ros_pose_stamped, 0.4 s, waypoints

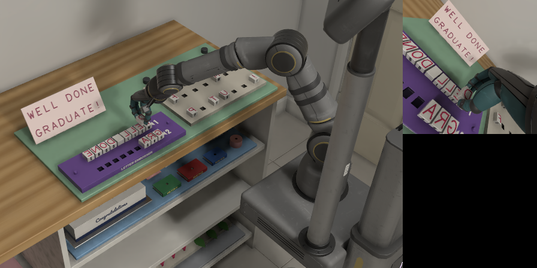R 525 241 82, 0 0 -100, 100 3 0, 24, tips 14 21 104, 17 58 105, 3 57 105. Base. Camera -519 987 1146, 55 -51 -66, -66 -75 3
pose: {position: {x: 0.5247, y: 0.2406, z: 0.0820}, orientation: {x: 0.697, y: 0.718, z: 0.001, w: 0.000}}
gripper: {position: 0.0240}
thumb: {thumb_x: 0.0135, thumb_y: 0.0211, thumb_z: 0.1041}
index: {index_x: 0.0171, index_y: 0.0580, index_z: 0.1049}
middle: {middle_x: 0.0032, middle_y: 0.0575, middle_z: 0.1054}
base: {forward: 0.0000, left: 0.0000, turn_left: 0.000}

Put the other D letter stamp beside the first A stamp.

pose: {position: {x: 0.4773, y: 0.2951, z: 0.0711}, orientation: {x: 0.693, y: 0.721, z: -0.002, w: -0.003}}
gripper: {position: 0.0095}
thumb: {thumb_x: 0.0140, thumb_y: 0.0283, thumb_z: 0.1024}
index: {index_x: 0.0179, index_y: 0.0541, index_z: 0.1042}
middle: {middle_x: 0.0034, middle_y: 0.0538, middle_z: 0.1044}
base: {forward: 0.0000, left: -0.0001, turn_left: 0.000}
